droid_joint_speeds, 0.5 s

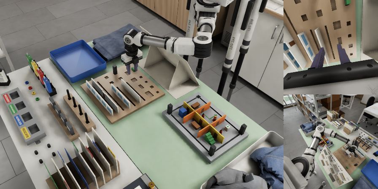R joints -31 98 94 111 -96 -83 26, 666 -189 144, -1 0 -100, -97 25 0, 37. Torso joints 677. Base. Camera 1533 595 1138, -54 -44 -71, -64 77 0

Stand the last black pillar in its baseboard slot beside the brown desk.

[0.61, -0.05, 0.05, -0.34, 0.03, 0.01, -0.29, 0.66, 0.000, 0.000, 0.000, 0.000]
